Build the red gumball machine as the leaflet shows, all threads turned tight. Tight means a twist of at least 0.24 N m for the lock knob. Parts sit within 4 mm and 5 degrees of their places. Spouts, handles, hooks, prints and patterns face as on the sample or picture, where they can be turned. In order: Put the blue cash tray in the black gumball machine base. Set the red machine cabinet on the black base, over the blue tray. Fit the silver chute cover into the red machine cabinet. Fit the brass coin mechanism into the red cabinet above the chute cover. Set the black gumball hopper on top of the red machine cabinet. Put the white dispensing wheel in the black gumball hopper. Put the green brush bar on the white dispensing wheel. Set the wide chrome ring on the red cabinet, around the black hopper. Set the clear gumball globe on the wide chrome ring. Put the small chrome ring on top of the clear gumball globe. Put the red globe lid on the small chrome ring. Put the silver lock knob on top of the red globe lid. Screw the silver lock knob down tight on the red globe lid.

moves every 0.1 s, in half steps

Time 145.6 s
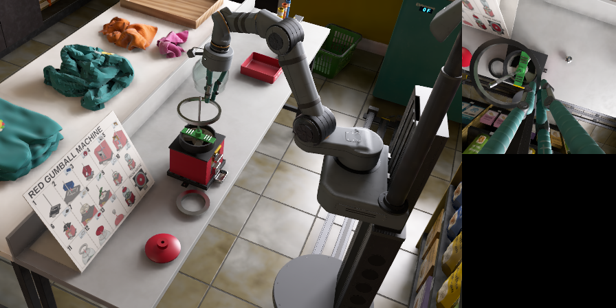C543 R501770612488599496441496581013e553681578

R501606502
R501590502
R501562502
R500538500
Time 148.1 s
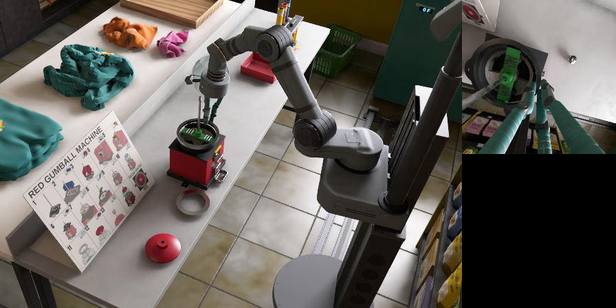C543 R500792613490599504441491580013e546688577

R502508501
R500508500
R500508500
R500500500
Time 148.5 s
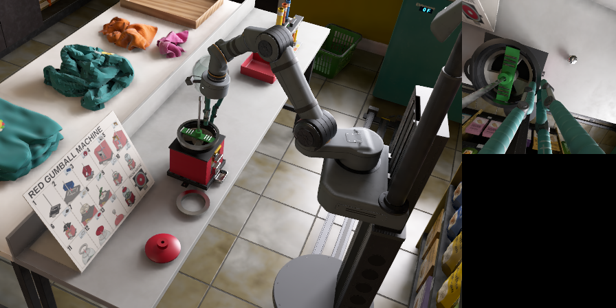C543 R501793613490599504441491580013e546688578

hold
hold
hold
hold
hold
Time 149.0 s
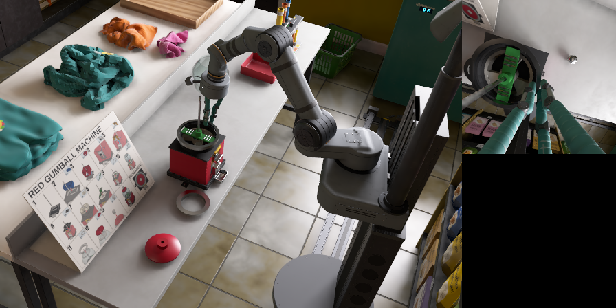C543 R500793613490599504441491580013e546688578

R499498498
R497498495
R495498494
R495500494500500500510
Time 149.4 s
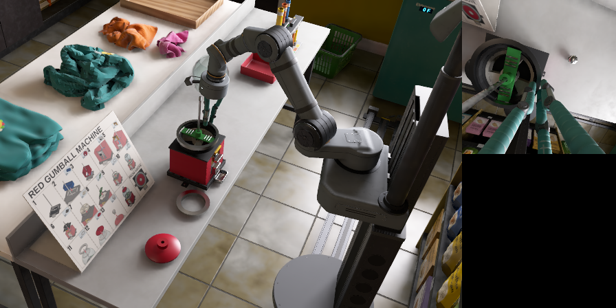C543 R500793612490599504441491580013e546688577

R493500496500500500509
R491498495499500502516
R488498497
R488498497498500499517
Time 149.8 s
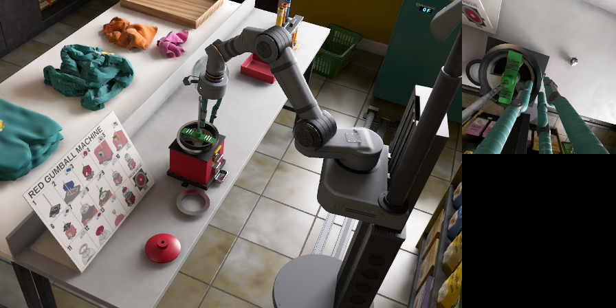C543 R498792612490599504441491580033e546688577

R488498497
R490498497500500500513
R488498497
R490498497
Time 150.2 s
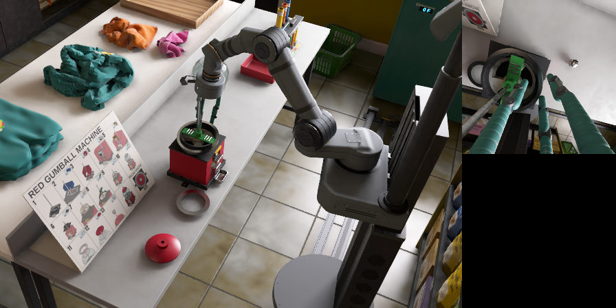C543 R496792611490599504441491580050e544689577

R492500498
hold
R497506497
R497516497
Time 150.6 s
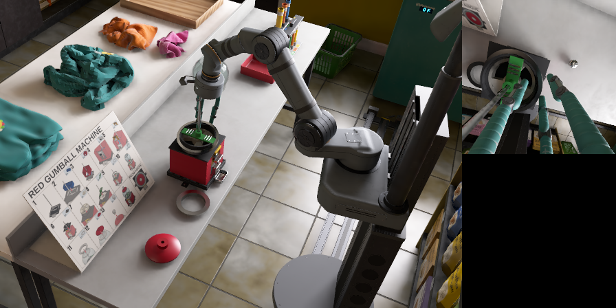C543 R496793612490599504441491580050e544689577

R497524497
R497528497
R497528495
R499526496499500502505
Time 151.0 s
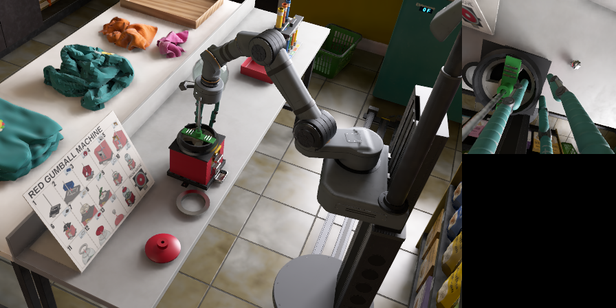C543 R495798612490599504441491580050e542692578

R498516499
R499504504
hold
hold
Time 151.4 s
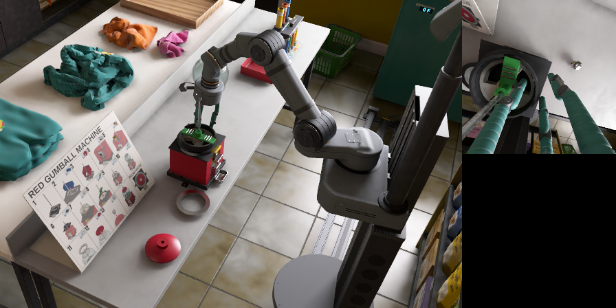C543 R495799612489599504441491580055e542693579

hold
hold
hold
hold
R500488500
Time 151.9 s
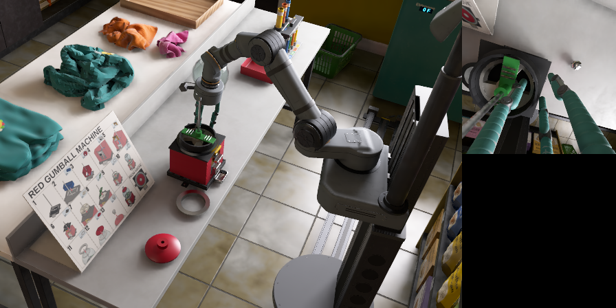C543 R495799612489599504441491580055e542693579

R500472500
R500448500
R499430502500502500500
R491428510498512501500
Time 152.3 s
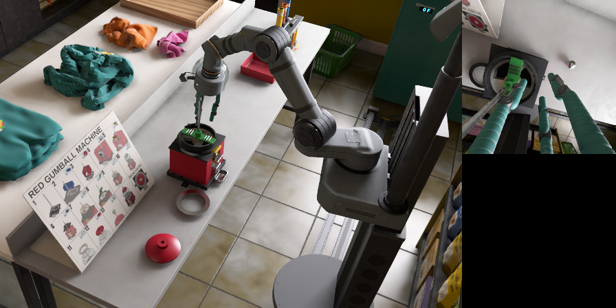C543 R495787612489599504442490581055e545688577

R477440521498520501475
R459466540499528502500
R442492556499532504500
R430518571496536505500
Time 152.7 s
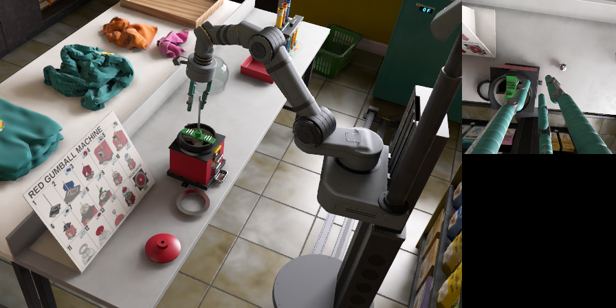C543 R485781621488599505461490591036e542692582

R423536580496540507500
R427542573498540508500
R437538561500534508500
R455528541500522506500
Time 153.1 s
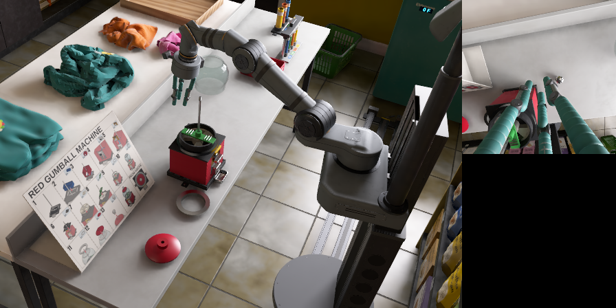C543 R473788634486599506484492598030e531711596

R474518526501514504500
R485508515
hold
R498500501499500502500
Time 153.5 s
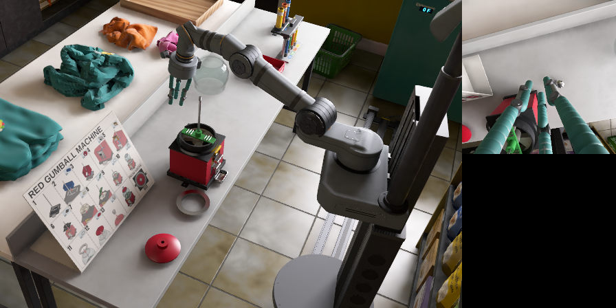C543 R469791638485599507490491599030e529719599

hold
hold
hold
B499495500
B498487500
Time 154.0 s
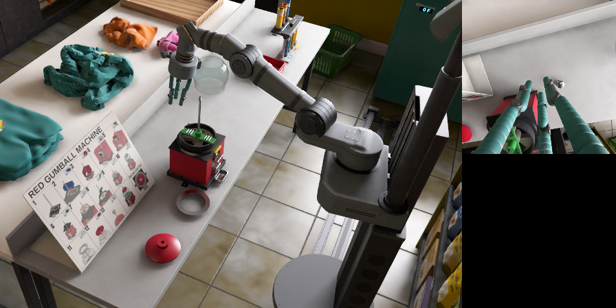C543 R469791638485599507490492599030e530719600

B497478500
B495469500
B493460500
B492453500
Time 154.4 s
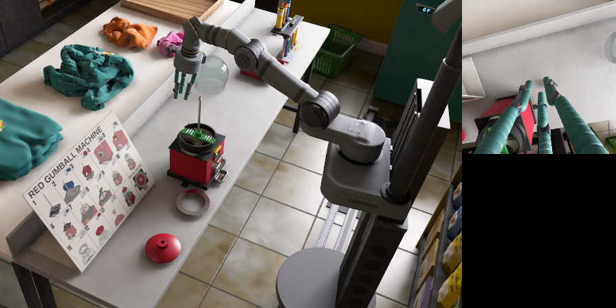C543 R474791649485599507490491599030e535719612

B491447499
B490441499
B489436500
B489433500
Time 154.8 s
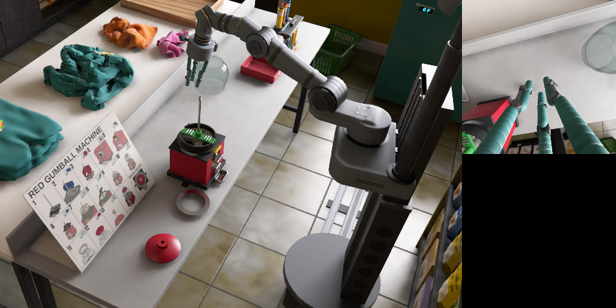C543 R485791673485599507491492599030e545719635

B489431500
B488431500
B488431500
B489433499
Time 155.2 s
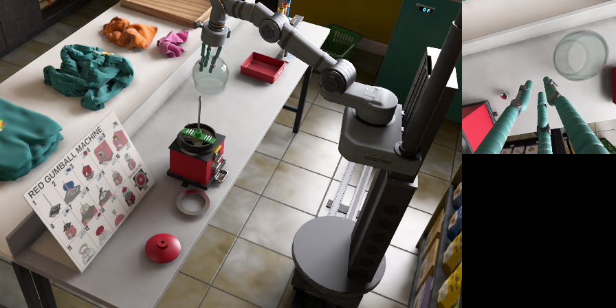C543 R497791700485599507491492599030e557719662

B489435499
B490440500
B491445500
B492452500
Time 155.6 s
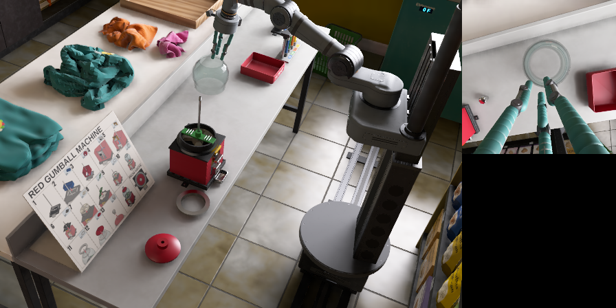C543 R508791725485599507491492599030e568719687

B493458500
B495466500
B496475500
B497485500
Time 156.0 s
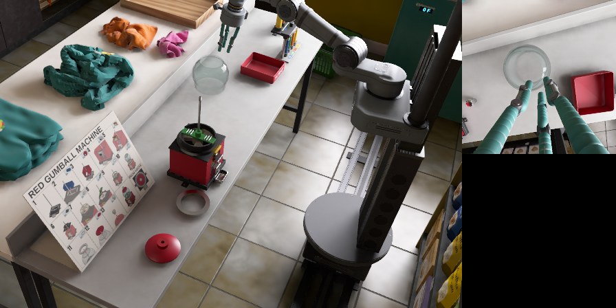C543 R515791739485599506491492599030e575719701

B499493500
hold
hold
hold
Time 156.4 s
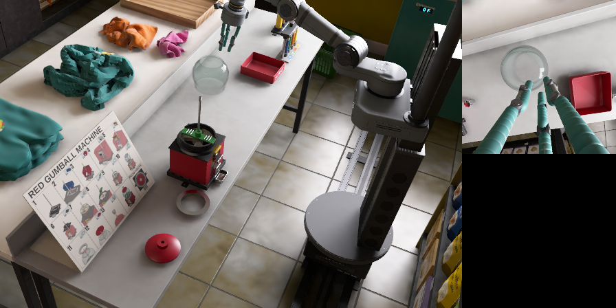C543 R515791740485599507491492599030e575719702

hold
hold
hold
hold
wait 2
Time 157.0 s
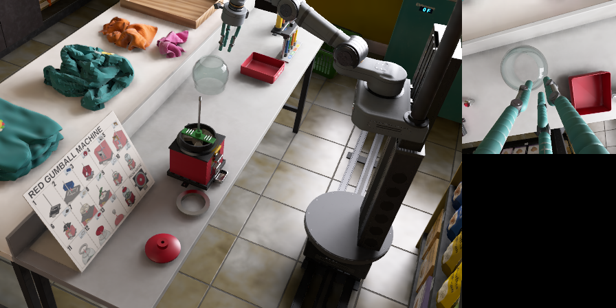C543 R515791741485599507491492599030e575719702

hold
R499508502
R498516501
R495532503
R493546504
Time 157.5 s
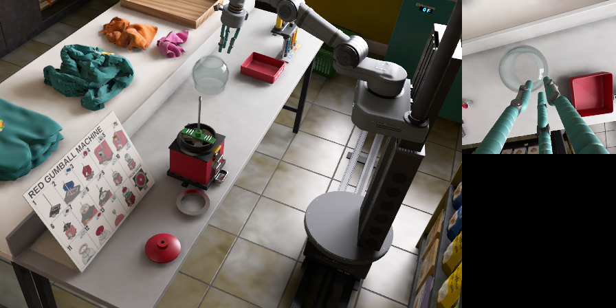C543 R515794741485599507491492599030e575721703

R492552506
R492550506
R493538504501498502500
R495524503
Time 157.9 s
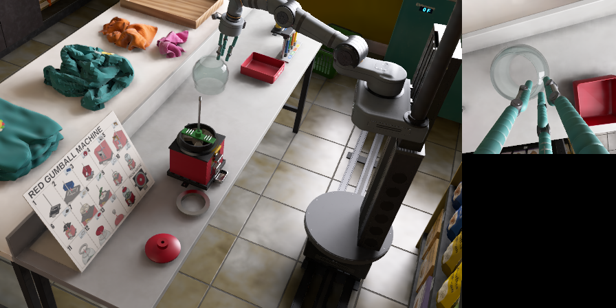C543 R513805742484599507490492599030e573727704

hold
R499502502
hold
R500500500500500500470
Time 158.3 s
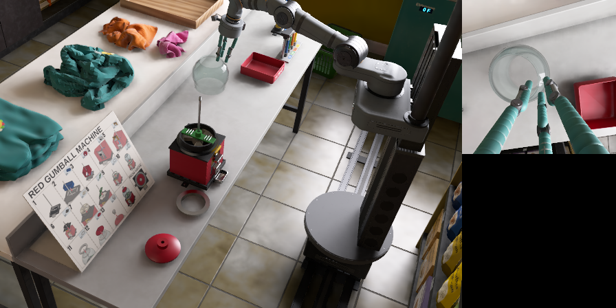C543 R513806742484598507490491599030e573728703

R500500500
hold
hold
hold
